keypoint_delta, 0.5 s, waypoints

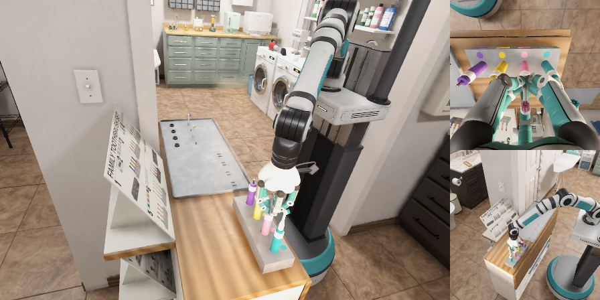R 171 488 504, -1 100 0, -61 -1 -79, 8, tips 0 -11 147, 11 -4 147, 7 10 146, -7 10 147, -11 -3 146. Base. Camera 632, 5 53 85, 100 -9 0

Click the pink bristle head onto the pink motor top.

R500500500511501513490501486t500489500i510497500m506508500r494508499l490496500 B500500500
